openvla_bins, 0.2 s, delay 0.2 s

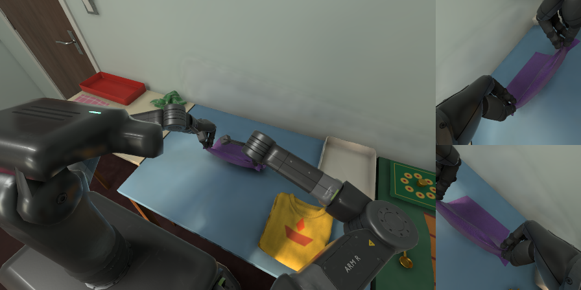R 141 57 758, 5 66 75, 36 -71 60, 1, tips 15 34 125, 25 49 125, 3 52 126, -13 47 121, -28 49 109. L -37 -5 827, 6 66 75, -71 55 -44, 0, tips 16 -35 125, 25 -48 125, 4 -50 125, -13 -47 122, -28 -49 109. Base. Camera 725, -5 -67 -74

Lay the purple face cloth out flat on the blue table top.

123 144 129 128 126 126 0 128 128 128 128 128 128 128 128 128 128 128 128 128 128 128 122 144 129 128 128 128 0 128 128 128 128 128 128 128 128 128 128 128 128 128 128 128 128 128 128
